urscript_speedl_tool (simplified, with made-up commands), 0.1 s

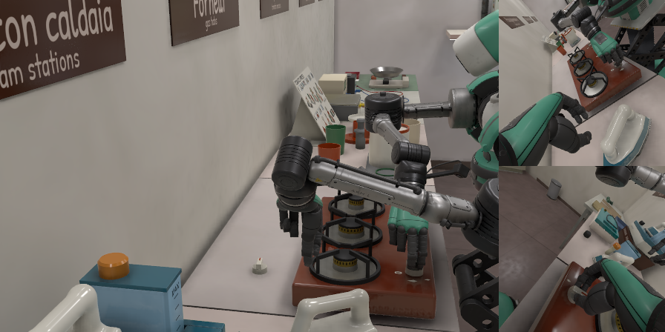R 320 552 1104, 0 100 -1, -23 -1 -97, 7, tips 15 36 124, 24 58 125, 6 58 125, -10 43 56, -22 42 51. L 89 450 942, -1 100 1, -20 1 -98, 23, tips 15 -28 125, 24 -66 126, 6 -65 125, -10 -40 66, -22 -39 60. Base. Camera 644, -1 29 96, 100 3 0

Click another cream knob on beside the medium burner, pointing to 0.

right: speedl(in_tool([0.002, -0.005, 0.029, 0.00, 0.00, 0.00]), a=5)
right: rq_move(255)
right: set_thumb([0.000, 0.000, 0.000])
right: set_index([0.000, 0.000, 0.000])
right: set_middle([0.000, 0.000, 0.000])
right: set_ring([0.000, 0.000, 0.000])
right: set_little([0.000, 0.000, 0.000])
left: speedl(in_tool([0.000, 0.000, 0.000, 0.00, 0.00, 0.00]), a=5)
left: rq_move(195)
left: set_thumb([0.000, 0.000, 0.000])
left: set_index([0.000, 0.000, 0.000])
left: set_middle([0.000, 0.000, 0.000])
left: set_ring([0.000, 0.000, 0.000])
left: set_little([0.000, 0.000, 0.000])
set_base([0.000, 0.000, 0.00])
